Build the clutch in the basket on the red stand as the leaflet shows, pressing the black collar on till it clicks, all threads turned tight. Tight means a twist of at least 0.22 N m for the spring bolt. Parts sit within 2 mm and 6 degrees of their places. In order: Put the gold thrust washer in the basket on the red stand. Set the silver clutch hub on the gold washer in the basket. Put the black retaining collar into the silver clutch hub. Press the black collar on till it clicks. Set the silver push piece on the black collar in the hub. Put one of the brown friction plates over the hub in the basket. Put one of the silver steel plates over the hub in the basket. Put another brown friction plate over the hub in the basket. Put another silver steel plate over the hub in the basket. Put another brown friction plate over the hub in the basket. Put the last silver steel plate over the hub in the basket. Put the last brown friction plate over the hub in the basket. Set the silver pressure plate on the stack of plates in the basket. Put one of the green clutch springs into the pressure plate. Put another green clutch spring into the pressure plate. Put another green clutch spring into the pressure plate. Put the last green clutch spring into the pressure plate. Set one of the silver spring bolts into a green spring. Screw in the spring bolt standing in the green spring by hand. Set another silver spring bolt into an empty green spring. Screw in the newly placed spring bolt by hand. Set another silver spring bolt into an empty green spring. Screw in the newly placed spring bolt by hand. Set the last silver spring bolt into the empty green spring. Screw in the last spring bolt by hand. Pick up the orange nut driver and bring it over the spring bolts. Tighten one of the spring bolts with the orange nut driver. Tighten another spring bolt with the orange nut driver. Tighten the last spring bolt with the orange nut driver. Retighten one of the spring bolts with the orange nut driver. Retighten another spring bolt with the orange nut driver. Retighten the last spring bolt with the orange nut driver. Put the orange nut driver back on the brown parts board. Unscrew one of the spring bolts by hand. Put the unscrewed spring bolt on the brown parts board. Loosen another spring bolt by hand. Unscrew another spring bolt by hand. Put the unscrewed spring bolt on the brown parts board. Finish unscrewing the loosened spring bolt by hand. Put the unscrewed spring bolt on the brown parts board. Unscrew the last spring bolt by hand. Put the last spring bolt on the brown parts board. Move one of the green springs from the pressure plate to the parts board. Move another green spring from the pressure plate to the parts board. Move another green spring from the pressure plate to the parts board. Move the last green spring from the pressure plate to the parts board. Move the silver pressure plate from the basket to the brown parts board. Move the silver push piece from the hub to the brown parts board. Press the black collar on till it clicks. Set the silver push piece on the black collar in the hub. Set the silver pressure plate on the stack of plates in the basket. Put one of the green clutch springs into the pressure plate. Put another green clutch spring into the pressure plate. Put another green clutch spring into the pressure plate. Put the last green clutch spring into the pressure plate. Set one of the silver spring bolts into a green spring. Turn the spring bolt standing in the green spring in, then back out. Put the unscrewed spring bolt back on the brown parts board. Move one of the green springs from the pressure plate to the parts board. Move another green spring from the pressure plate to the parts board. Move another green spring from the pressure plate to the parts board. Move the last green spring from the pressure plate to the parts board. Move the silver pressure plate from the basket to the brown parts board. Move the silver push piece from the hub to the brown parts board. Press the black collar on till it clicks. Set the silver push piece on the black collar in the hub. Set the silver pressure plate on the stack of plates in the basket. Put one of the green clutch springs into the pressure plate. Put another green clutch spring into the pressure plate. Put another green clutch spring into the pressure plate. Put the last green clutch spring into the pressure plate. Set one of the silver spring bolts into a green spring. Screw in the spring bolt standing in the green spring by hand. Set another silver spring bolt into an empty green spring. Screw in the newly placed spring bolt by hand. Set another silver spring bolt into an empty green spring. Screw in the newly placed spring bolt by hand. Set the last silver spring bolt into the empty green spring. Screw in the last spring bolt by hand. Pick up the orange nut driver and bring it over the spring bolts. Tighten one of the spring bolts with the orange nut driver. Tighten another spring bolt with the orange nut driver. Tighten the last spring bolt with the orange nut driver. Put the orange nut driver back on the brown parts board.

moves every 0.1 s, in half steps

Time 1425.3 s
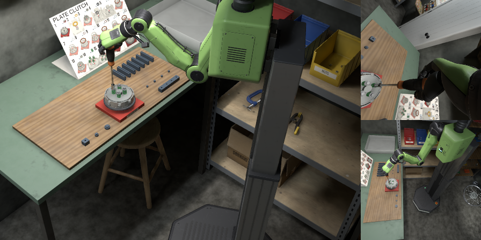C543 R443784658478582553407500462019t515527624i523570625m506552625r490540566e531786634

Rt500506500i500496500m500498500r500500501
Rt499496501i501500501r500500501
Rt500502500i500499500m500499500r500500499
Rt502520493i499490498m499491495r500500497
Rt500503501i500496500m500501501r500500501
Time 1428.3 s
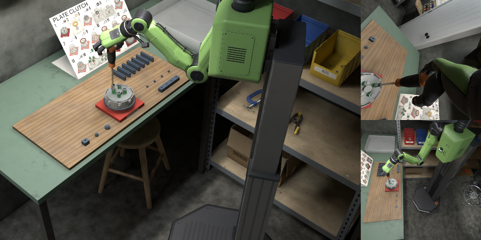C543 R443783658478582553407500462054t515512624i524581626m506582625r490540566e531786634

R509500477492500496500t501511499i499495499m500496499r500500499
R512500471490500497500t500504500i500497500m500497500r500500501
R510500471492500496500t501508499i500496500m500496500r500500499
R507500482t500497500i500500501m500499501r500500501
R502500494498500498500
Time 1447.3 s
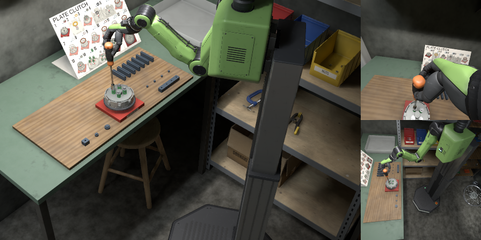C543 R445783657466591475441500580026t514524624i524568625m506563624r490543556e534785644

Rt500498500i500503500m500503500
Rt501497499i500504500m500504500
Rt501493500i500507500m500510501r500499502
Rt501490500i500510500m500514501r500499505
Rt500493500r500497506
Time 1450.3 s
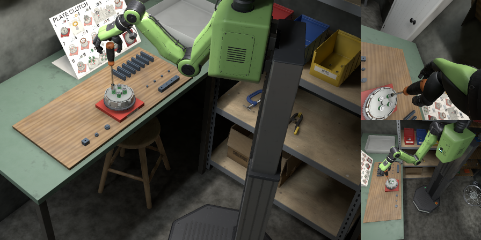C543 R444783656499596527400500498052t515513624i523580625m506580625r490540566e523782638

R502502496522470501500
R504502496522470503500
R504502496524472505500
R504502496524474507500
R502502496523476509500
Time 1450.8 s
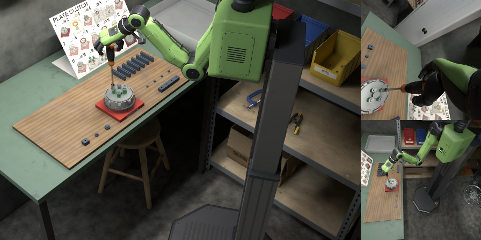C543 R444783656487589545404500472052t515513624i523580625m506580625r490540566e528785635

R502502496518480507500
R502500498514486505500
R502500498508492502500
hold
hold
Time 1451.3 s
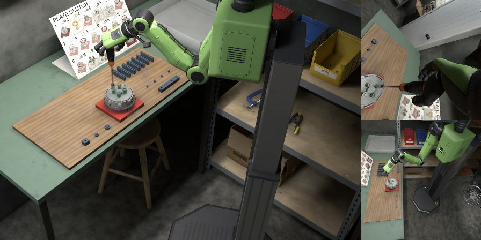C543 R444783656479583552408500462052t515513624i523580625m506580625r490540566e531786633

hold
R500500500
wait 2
Rt500505500i500495500m500495500
hold
Rt500505500i500495500m500495500
Rt500504500i500495500m500495500
Rt500504500i500495500m500495500
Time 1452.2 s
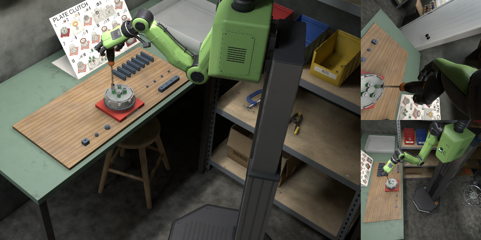C543 R444783656479583552408500462041t515518624i523574625m506574625r490540566e531786633

Rt500504500i500495500m500495500
Rt500504500i500495500m500495500
Rt500504500i500495500m500495500
Rt500504500i500495500m500495500
Rt500499500i500501500m500495500
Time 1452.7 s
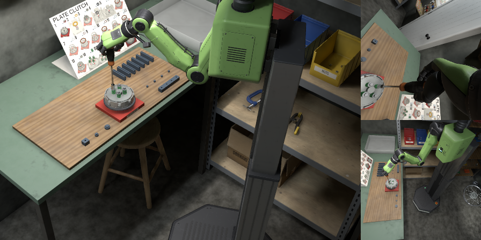C543 R444783656479583552408500462029t515522625i524568626m506566626r490540566e531786633

Rt500501500i500499500m500499500
Rt501511498i499495499m500496498r500500499
Rt502522494i499490497m500493496r500500497
Rt502520495m500492497
R500500500498502500500t501519495i499490497m500491497r500500497
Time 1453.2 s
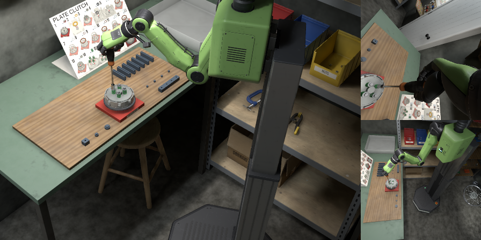C543 R444783656479583552407500462027t515524624i524567625m506565625r490540563e531786633

R498500500496504500500i499489497r500500497
R498500502490510497500t501519495
R498498502484516493500t502520495r500500497
R496498504480522493500i498489497m499490496r500501497
R496498504478526493500t502521494
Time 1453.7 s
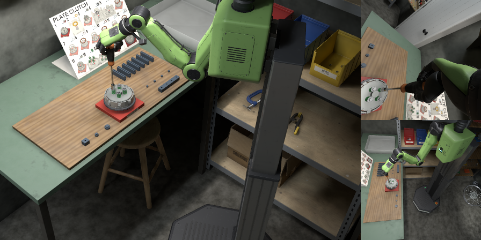C543 R444783656488589543403500474026t515524624i524566625m506564625r490541558e528785635

R496498504476528493500t503521494r500501498
R498498502476530495500m500491497r500501498
R498498502476530497500
R498498502478530499500
R498498502478532499500r500502499
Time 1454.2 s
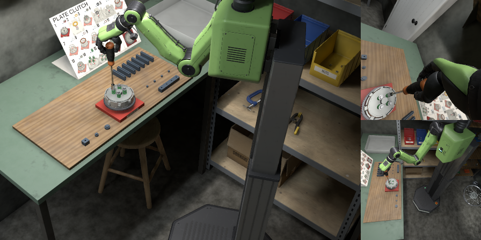C543 R444783657500597525400500501026t515524624i524566625m506564625r490542556e523782638

R498498502478532501500
R498498502478532503500
R498498502480532503500
R500498502480532505500
R500500502480532505500
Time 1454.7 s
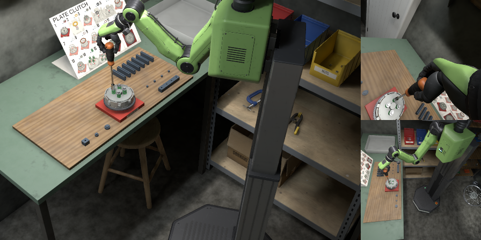C543 R444783657502600506404500529026t515525624i524567625m506564624r490544555e522781641

R502500502480532507500
R502500502480532507500
R502500502480532509500
R502500500481532511500
R502500500481530513500
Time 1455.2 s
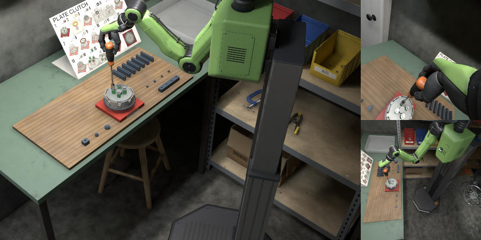C543 R444783657493599490416500555026t515525624i524566625m506564624r490544555e524782642

R502500500483530513500t503518495m500494498
R502500500481530513500
R502500500481530515500
R504500502483528517500t503519495
R504500500485526519500
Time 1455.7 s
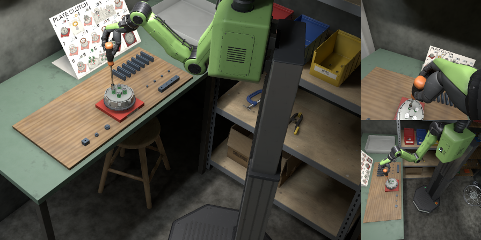C543 R444783657476595478433500574026t515524624i524567625m506564624r490544555e529784643

R504502500487520517500
R502500498491514513500
R500500498494508506500
hold
Rt502509498i499495499m500497500
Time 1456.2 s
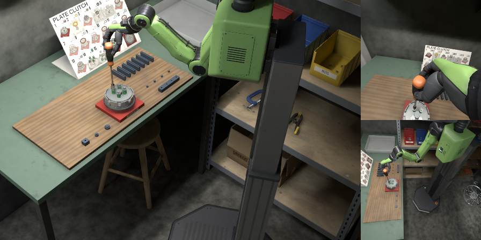C543 R444783657467591475440500580026t515524624i524567625m506564624r490544555e534785643

Rt501500500i500499500m500499500
Rt500498500i500501500m500501500
Rt500497500i500503500m500503500
Rt500497500i500504500m500505500
Rt500493500i500508500m500510500r500499503
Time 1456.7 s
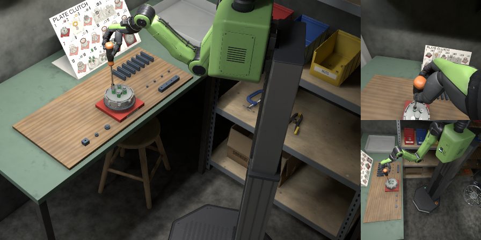C543 R444783657467591475440500580034t515520624i524571626m506568624r490544555e534785643

Rt500491500i500511500m500512501r500497506
Rt500494500m500510501r500497506
Rr500498506
Rr500500505
Rm500501500
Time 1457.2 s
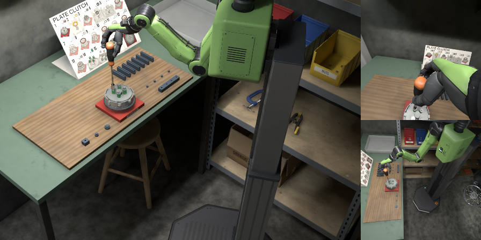C543 R444783657467591475440500580052t514513624i524581626m506580625r490540565e534785643

Rr500500502
R500500500502498498500
R500500500504496496500
R498498498506490492500
R496498498511484487500
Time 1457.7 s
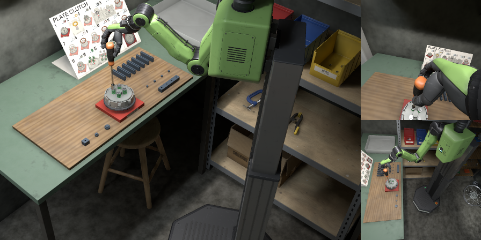C543 R444783657472593476436500577052t515513624i524581626m506580625r490540566e532785643

R496498498515478485500
R496498496517474483500
R496498496517470483500
R496498496519470485500
R498500498519470487500
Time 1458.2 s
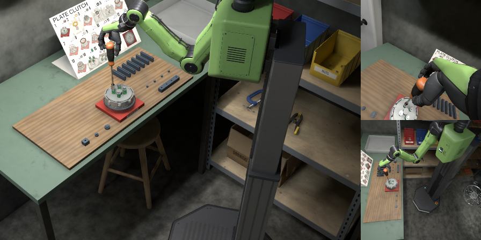C543 R444783657490599487419500559052t515513624i524581626m506580625r490540566e526782643

R498500496517470487500
R498498496517468489500
R498498496520468491500
R498500496520468491500
R498500496520468493500
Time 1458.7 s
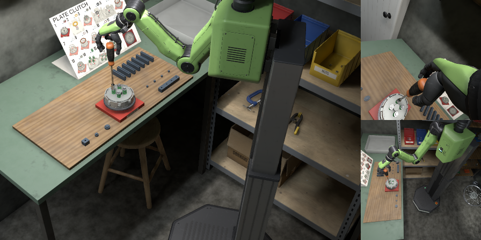C543 R444783657501600503406500534052t515513624i524581626m506580625r490540566e522781641

R498500496520468495500
R500500494520468495500
R502500494520468495500
R502500494520468497500
R500502496520470499500
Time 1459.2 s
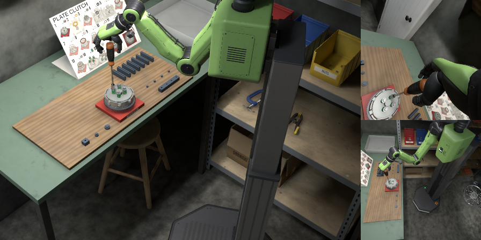C543 R444783656501598521400500506052t515513624i524581626m506580625r490540566e522781639

R500502496522470501500
R502500496522470501500
R504500496522470503500
R504502496524470503500
R504502496524470505500
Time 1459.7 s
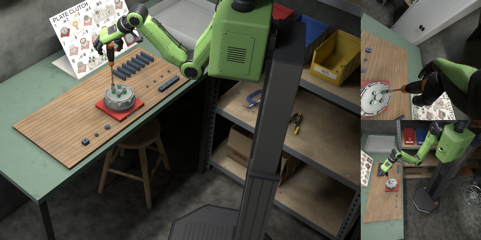C543 R444783656491591540402500479052t515513624i524581626m506580625r490540566e525784636

R504502496524472507500
R502502496523476509500
R502504496518480507500
R502502498514486505500
hold
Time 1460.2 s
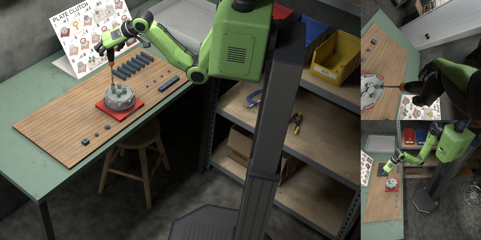C543 R444783656478582552408500462052t515513624i524581626m506580625r490540566e531786633

hold
R500500500500500500500
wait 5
Rt500505500i500495500m500495500
hold
Rt500505500i500495500m500495500
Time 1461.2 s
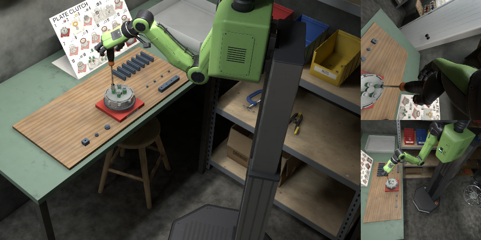C543 R444783656478582552408500462044t515517624i524576626m506576625r490540566e532786633

Rt500504500i500494500m500495500
Rt500504500i500494500m500495500
Rt500504500i500494500m500495500
Rt500504500i500494500m500495500
Rt500504500i500494500m500495500
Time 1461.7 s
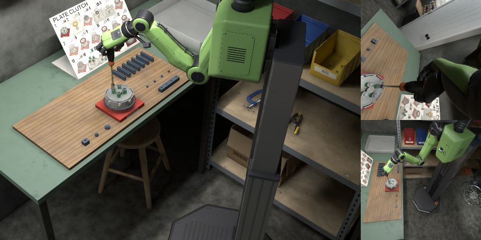C543 R444783656478582552408500462030t515523624i524567626m506569625r490540566e532786633

Rt500504500i500494500m500495500
Rt500505500i500493500m500495500
Rt501500500i500499500m500495500
Rm500495500
Rt500504499i499495498m500499499
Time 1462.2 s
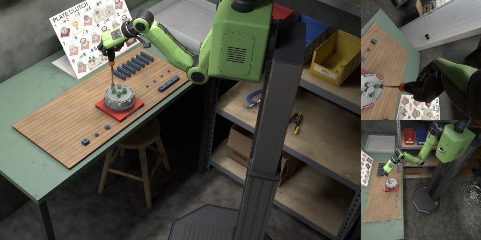C543 R444783656478582552408500462026t515522625i524565626m506562626r490540566e532786633

Rt501515497i499490498m500496498r500500499
Rt501524493i498487496m499493496r500500497
Rt502526492i498486496m499490496
Rr500500497
R500498500496504498500t503525493i497485495m500490496r500500497
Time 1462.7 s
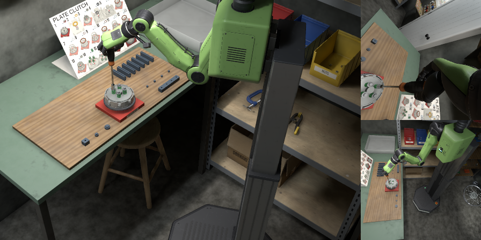C543 R444783656478583552408500462023t515525624i525563626m506562625r490540562e532786633

R498498502490510497500t503526492
R496498502484516493500r500500497
R496496504479522491500
R498496504476526493500r500501497
R498496504476528495500
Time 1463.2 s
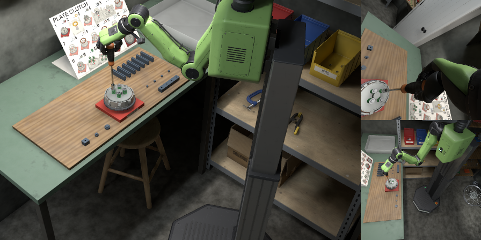C543 R444783656491591540402500479022t514525624i524563626m507562625r490541558e527784635

R498496502476530495500
R498496502476530497500r500501499
R498498502476530497500
R498498502478532499500
R500498502478532501500i498485495r500501499
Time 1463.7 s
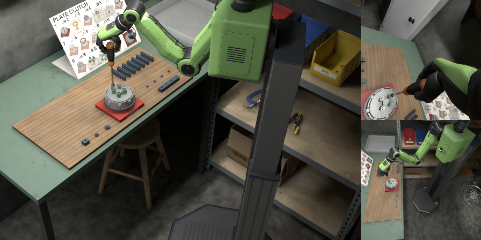C543 R444783657501598521400500506022t514525624i524563626m506562624r490542557e523782639

R500498502478532501500
R500498502478532503500
R500498500480532505500
R500498500480532505500
R500498500480532507500
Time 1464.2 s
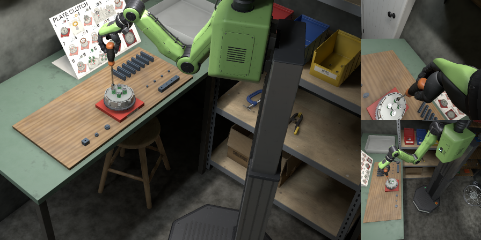C543 R444783657501600503406500534022t513525624i525562626m507561624r490543556e522781641

R500500500480532507500t505521494i498488496m499494498
R502500500480532509500
R502500500481532511500
R502500500481532513500
R502500500481530513500
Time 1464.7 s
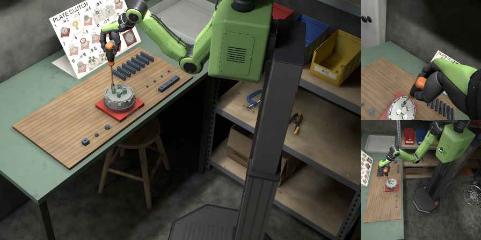C543 R444783657490599487419500559022t514525624i525563626m506562624r490543556e525782643

R504500500481530513500
R504500502483530515500
R504500502483528517500
R504500500483526519500
R502500498487520517500
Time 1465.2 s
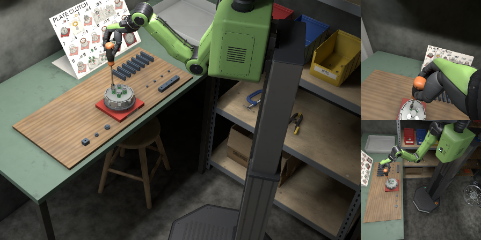C543 R445783657472593477436500577022t514525624i525563626m506562624r490543556e531784644

R502500498491514513500
R500500498494508506500
Ri497487495m500495499
Rt502511498i498493498m500497500
R500500498500500502500t500499500i501500500m500499500
Rt500498500i500501500m500501500
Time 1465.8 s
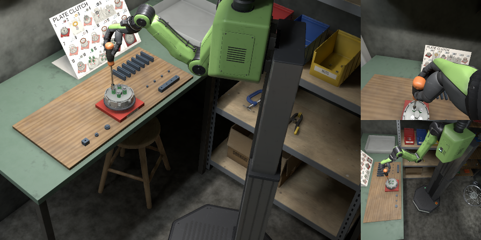C543 R445783657467591475440500580024t514524625i525563626m506562625r490543556e534785644

Rt500498500i500503500m500503500
R500500498t500497500i500504500m500504500
Rt501494499i500511499m500509500r500499502
Rt501489499i499516499m500515500r500499505
Rt501493500r500499505
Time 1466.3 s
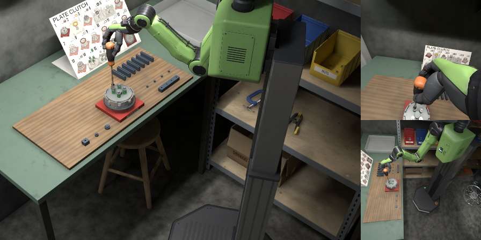C543 R445783657467591475440500580042t515516624i525574626m506572625r490542558e534785643

Ri499506500m500508501r500499506
Rr500499505
Rr500499504
Rt500501500
R500500500502498498500
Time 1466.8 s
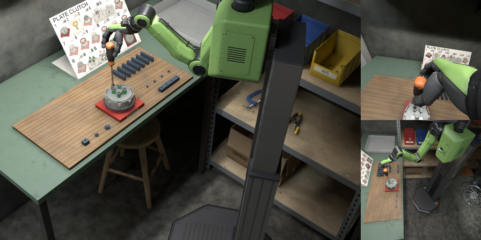C543 R445783657467591475440500580053t515513624i524581626m506580626r490540565e534785643

R500500500504496496500r500500501
R498500498506490492500
R496498498511484487500
R494498498515478483500
R496498496517474483500
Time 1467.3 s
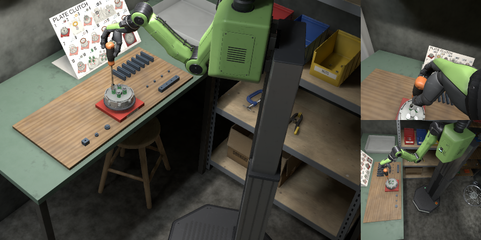C543 R444783657477595479432500573052t515513624i524581626m506580626r490540566e530784643

R496498496517470483500
R496498496519470485500
R496498498519470487500
R498500496517470487500
R498498496517468489500
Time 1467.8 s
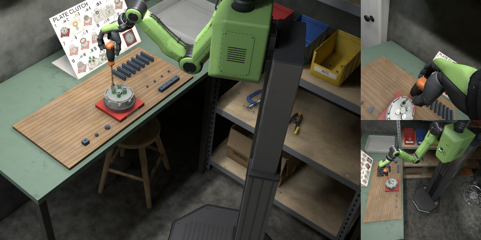C543 R444783657494599491415500552052t515513624i524581626m506580626r490540566e524782642

R498500496520468491500
R498500496520468491500
R500500496520468493500
R500500496520468495500
R500500494520468495500
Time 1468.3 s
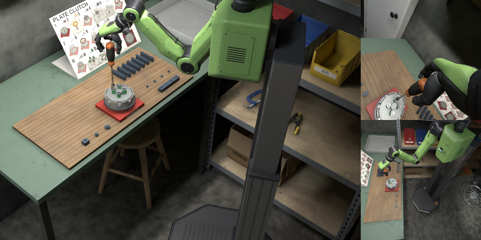C543 R444783657502600508403500526052t515513624i524581626m506580626r490540566e522781640

R500500494520468495500
R500500494520468497500
R502500496522468499500
R502500496522470501500
R502502496522470501500
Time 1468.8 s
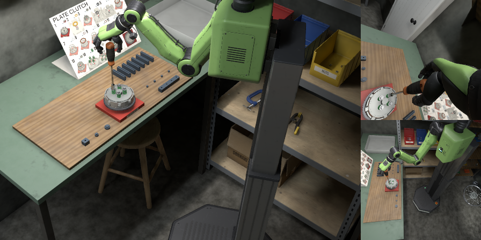C543 R444783657499596527400500497052t515513624i524581626m506580626r490540566e523782638

R502502496522470503500
R502502496524470503500
R504502496524472505500
R504502496524474507500
R504502496522476507500
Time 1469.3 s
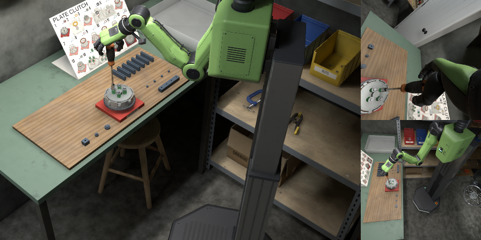C543 R444783656486588545404500472052t515513624i524581626m506580626r490540566e528785635

R504502496518480507500
R502500498514486505500
R500502498508492504500
hold
R500500500
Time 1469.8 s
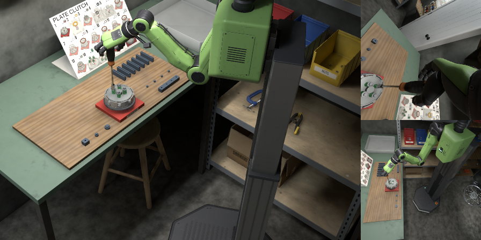C543 R444783656478582553408500461052t515513624i524581626m506580626r490540566e532787633

hold
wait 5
Rt500505500i500495500m500494500
hold
Rt500505500i500495500m501494500
Rt500504500i500494500m501494500
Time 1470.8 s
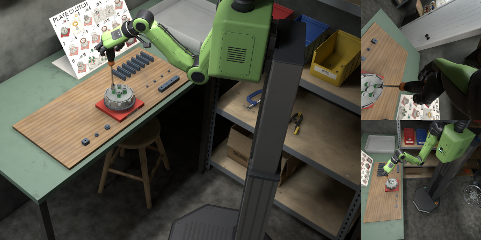C543 R444783656478582553408500461041t515518624i524575626m506574626r490540566e532786633

Rt500504500i500494500m500494500
Rt500504500i500494500m500494500
Rt500504500i500494500m500494500
Rt500505500i500494500m500494500
Rt500505500i500494500m500494500
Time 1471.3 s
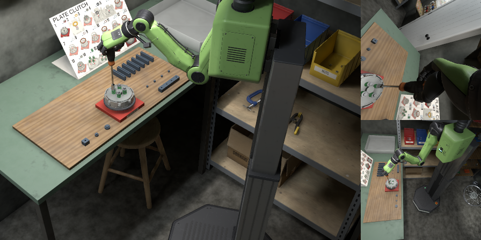C543 R444783656478582553408500461028t515522625i524566626m506565626r490540566e532786633

Rt500502499i500498499m500498499
Rt501514497i499494498m500493497r500500498
Rt502528492i498488496m499488494r500500497
Rt503536487i498484494m499484492
Rt503534487i498483494r500500497
Rt504534487i497482494m499482492r500500497
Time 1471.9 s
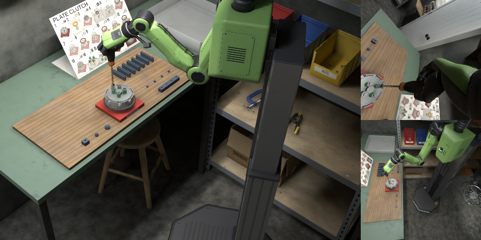C543 R444783656478582553408500461024t515525624i525565625m507564625r490541562e532787633

hold
Rr500500497
hold
hold
R500500500498502498500r500501497
R498500500494506496500
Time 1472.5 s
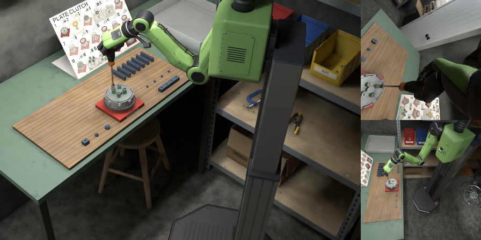C543 R444783656478583552408500462024t515525624i523565625m506564626r490541558e532786633

R498498502488512495500
R498498502482518495500r500501499
R496498502480522495500
R498500502480522495500
R498500502480522495500
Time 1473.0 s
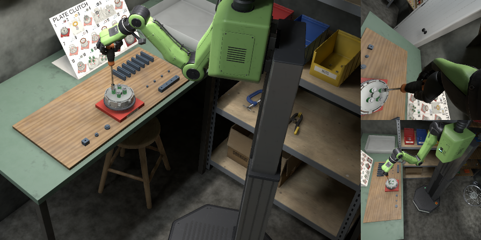C543 R444783656489590542403499476024t515525624i523565626m506564625r490542556e527784635

R498500502480522495500
R496500502482524497500
R498500502482524497500
R498500500482524499500
R498502498482524499500t504534487m499484493r500501500
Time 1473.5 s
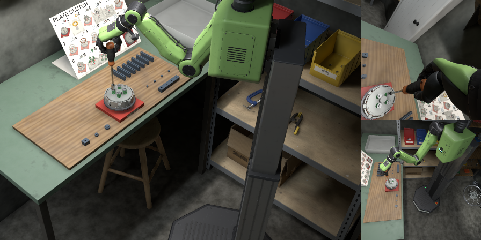C543 R444783657499596528400500497024t515525624i523565626m506563625r490542556e523782638

R498502498486518501500
R498502498490512501500
R498502498494508500500
R498502498494508500500
R500502498494508500500
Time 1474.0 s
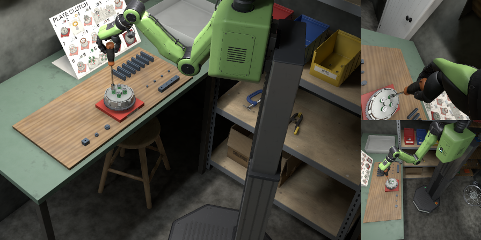C543 R444783657502598520400500508024t514525624i523565626m505563624r490543556e522782639

R500502498492510500500
R498502498488516501500
R498502498486522503500t504534487m501485495
R498502500484524503500
R498502500484524505500
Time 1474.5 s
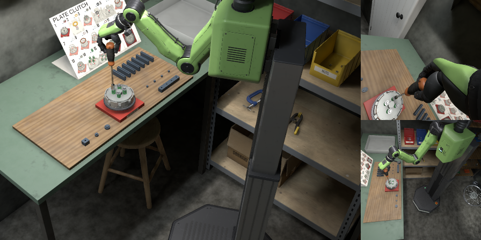C543 R444783657502599510403500523024t514525624i523565626m506563625r490543556e522781640

R498502498484526505500
R500502498482526505500
R500502498484526507500
R500502498484526507500
R502502498484526507500
